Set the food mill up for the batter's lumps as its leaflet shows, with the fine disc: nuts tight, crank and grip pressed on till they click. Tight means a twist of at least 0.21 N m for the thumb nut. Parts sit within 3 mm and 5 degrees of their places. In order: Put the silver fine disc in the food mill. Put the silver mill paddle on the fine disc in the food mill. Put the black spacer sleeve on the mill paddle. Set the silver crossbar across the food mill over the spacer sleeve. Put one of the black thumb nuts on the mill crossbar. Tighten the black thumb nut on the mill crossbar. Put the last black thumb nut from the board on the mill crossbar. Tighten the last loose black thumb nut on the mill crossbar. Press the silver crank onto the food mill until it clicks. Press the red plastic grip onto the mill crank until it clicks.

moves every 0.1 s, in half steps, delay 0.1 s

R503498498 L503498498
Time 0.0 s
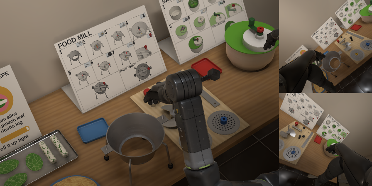C544 R604757550500600500454500589096t515488623i521606624m504606625r487607622l472604602e676748558 L509741476500600500546500411096t515512623i521394624m504394625r487393622l472396602e534757415

B504496498
B513487494
B523476490
B531468487
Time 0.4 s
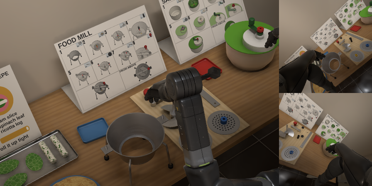C544 R606756553501600501455500589096t515488623i521606624m504606625r487607622l472604602e678748561 L510742481500600501545500411096t515512623i521394624m504394625r487393622l472396602e535757419

B533466486
B529471487
B520480491
B507492497
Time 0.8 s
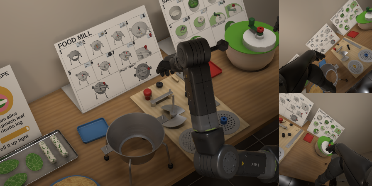C544 R617757577500600499459501591096t515488623i521606624m504606625r487607622l472604602e689748578 L519741508500600499541499409096t515512623i521394624m504394625r487393622l472396602e540757442

hold
hold
hold
hold
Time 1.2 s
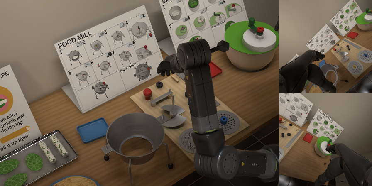C544 R617756574500600501459500591096t515488623i521606624m504606625r487607622l472604602e690748580 L519741505500600501541500409096t515512623i521394624m504394625r487393622l472396602e540757444

hold
hold
hold
L502496496
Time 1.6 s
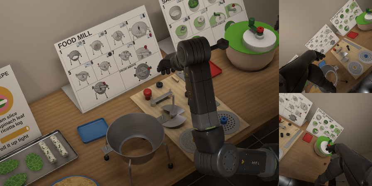C544 R617757576500600500459500591096t515488623i521606624m504606625r487607622l472604602e690748580 L519741507500600500541500409096t515512623i521394624m504394625r487393622l472396602e540757445

hold
R503496501 L504496500
R505484497e501488495 L506486494e503490493
R506468491503500501500e503472489 L507468489503500501500e507470484
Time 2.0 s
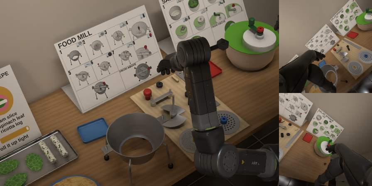C544 R617757576500600500459500591096t515488623i521606624m504606625r487607622l472604602e690748580 L519741507500600500541500409096t515512623i521394624m504394625r487393622l472396602e541757445

R507452489e503458486 L507452489e511452479
R506446491501500502500e502454485 L506444491501500502500e511442484
R503446498e502454485 L505446497e511440487
R502452503e503456486 L502452503e509444488
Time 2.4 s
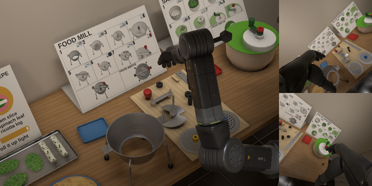C544 R618746574499600501459499591096t515488623i521606624m504606625r487607622l472604602e691740577 L520731505499600501541501409096t515512623i521394624m504394625r487393622l472396602e543748441

R501458502e504456488 L500456504e506448487
R503458501e506456487 L501456502e505450485
R503458501e504456488 L502458499e506450487
R503458501e504458488 L503458501e504452488
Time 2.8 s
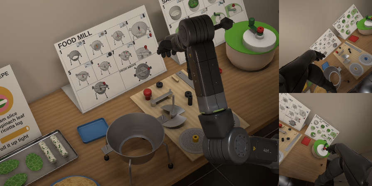C544 R618736574500600501459499591096t515488623i521606624m504606625r487607622l472604602e692730574 L520721505500600501541501409096t515512623i521394624m504394625r487393622l472396602e545735439

R502462503e503458489 L502460503e504452491
R500464504500500500500e504462491 L500462504500500500500e504454491
R500472507e503466493 L501468506e501456490
R500484504497500499500e503476498 L501482506499500498500e497470490
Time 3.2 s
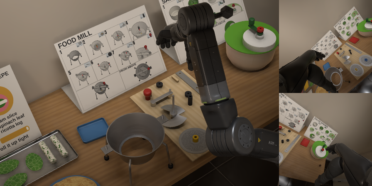C544 R618728575500600501459499591096t515488623i521606624m504606625r487607622l472604602e693721572 L519713506500600501541501409096t515512623i521394624m504394625r487393622l472396602e546724437

R502496503e501492502 L500496504
R501502502500500500500 L499500503500500500500
R501500502
hold
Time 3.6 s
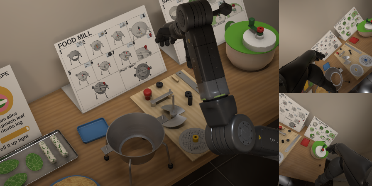C544 R617728576500600500459500591096t515488623i521606624m504606625r487607622l472604602e694719572 L519713507501600500541500409096t515512623i521394624m504394625r487393622l472396602e546721436

hold
L507506500t500499500i500501500m500501500r500501500l500501500
L510522505t500498501i500502501m500503500r500503500l500502501
L512546512500498500500t500495501i500503501m500502500r500504500l500502501
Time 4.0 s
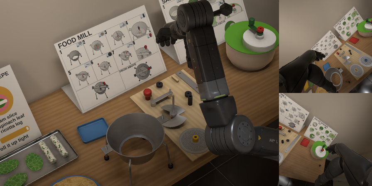C544 R617728576500600500459500591096t515488623i521606624m504606625r487607622l472604602e694719572 L519714507500600500541500409096t515511623i521395624m504394625r487394622l472397603e545721435

L515566517500496500500t500494501i500506501m500502500r500502500l500500501
L519584519500494500500m500505500r500505500l500502501
L520590521t500495500i500505500r500505500l500504502
L521594523500496500500t500495500i500504500m500505500r500505500l500504502
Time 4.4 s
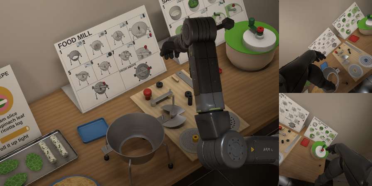C544 R617728576500600500459500591096t515488623i521606624m504606625r487607622l472604602e694719572 L522730511500600500544500410090t515505624i521402626m504399625r488399622l472400605e541730431

L522596522500496500500t500495500i500504500m500505500r500505500l500505502
L523594523500496500500t500495500i500504500m500505500r500505500l500504502
L522594524500496500500t500495500i500504500m500507500r500507500l500505502
L521594523500494500500t500495500i500504500l500503501
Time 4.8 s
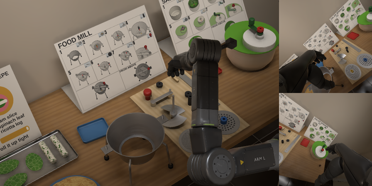C544 R617728576500600500459500591096t515488623i521606624m504606625r487607622l472604602e694719572 L526751516500600500547500412078t515499624i521407626m504405625r488406622l473409608e534744429

L521596523500494500500t500495500i500506500m500507500r500505500l500505501
L521594523500496500500t500495500i500504500r500505500l500504500
L521594523500496500500t500493500i500506500m500507500r500507500l500504500
L521594523500496500500t500495500i500509500l500504500
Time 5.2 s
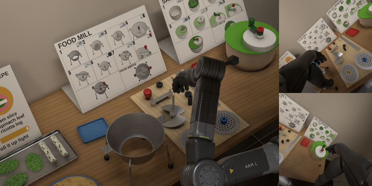C544 R617728576500600500459500591096t515488623i521606624m504606625r487607622l472604602e694719572 L530772521500600500550500413065t515493624i521413626m504413625r488413622l473414609e529760432

L520596521500496500500t500494500i500506500m500507500r500507500l500505500
L519596519498496501500i500504500e494590518
L517596516499496503500t500496500i500505500m500505500r500505500l500504500e504580511
L513596511t500496500m500505500r500504500
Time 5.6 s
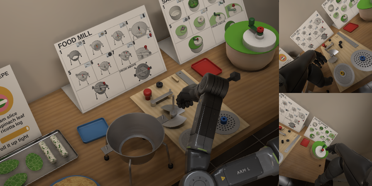C544 R617728576500600500459500591096t515488623i521606624m504606625r487607622l472604602e694719572 L534794525500600500553500415051t515486624i521420626m504420625r488420622l473420609e527778437

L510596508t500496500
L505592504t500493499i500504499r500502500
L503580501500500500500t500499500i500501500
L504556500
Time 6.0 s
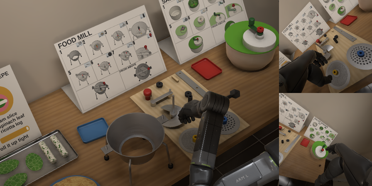C544 R617728576500600500459500591096t515488623i521606624m504606625r487607622l472604602e694719572 L535815527500600500553500415040t515480624i521426625m504424625r488424622l473422609e531797437

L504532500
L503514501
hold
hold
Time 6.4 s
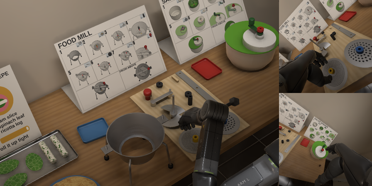C544 R617728576500600500459500591096t515488623i521606624m504606625r487607622l472604602e694719572 L535822527500600500553500415042t515482624i521425626m504424625r488424622l473422609e534803435

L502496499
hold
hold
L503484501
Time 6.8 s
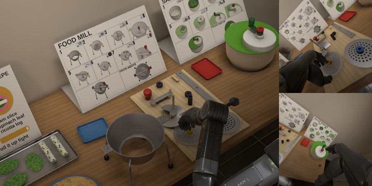C544 R617728576500600500459500591096t515488623i521606624m504606625r487607622l472604602e694719572 L535822527500600500553500415042t515482624i521425626m504424625r488424622l473422609e534803435

L503466501
L502440499
L502420499t500498500i500502500m500502500r500502500l500502500
L501420502t500496500i500503500m500501500
